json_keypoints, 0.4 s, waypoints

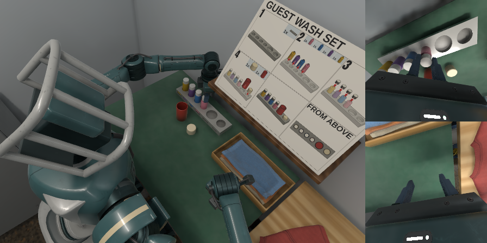R 328 -274 122, 17 0 -99, 0 -100 0, 64. L 607 127 97, 0 0 -100, -58 -82 0, 27. Base. Camera 41 -383 939, 38 45 -81, 79 -61 4
{"right": {"points": [307.8, -275.0, 239.8, 327.9, -232.3, 121.7, 328.0, -316.6, 121.4]}, "left": {"points": [607.0, 126.9, 216.8, 593.5, 107.6, 96.9, 620.5, 145.5, 96.8]}, "base": [0.0, 0.0, 0.000]}

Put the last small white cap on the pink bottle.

{"left": {"points": [606.7, 126.8, 207.9, 600.8, 117.9, 87.9, 612.9, 134.9, 87.9]}, "base": [0.0, 0.1, 0.000]}
